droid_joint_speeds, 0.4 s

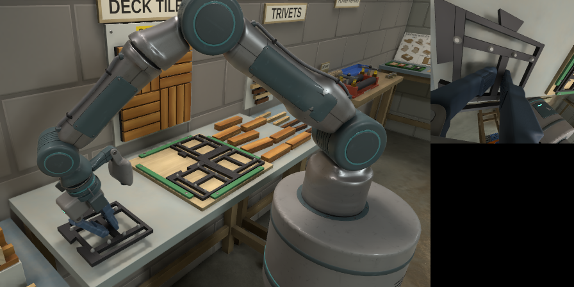R joints -53 49 88 -14 62 -117, 402 401 40, -1 -37 -93, -3 -93 37, 12. Torso joints 196. Base. Camera -195 740 582, 58 -69 -43, -75 -66 5

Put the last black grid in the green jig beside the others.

[0.20, -0.08, -0.01, 0.17, 0.14, 0.32, 0.91, 0.000, 0.000, 0.000, 0.000]
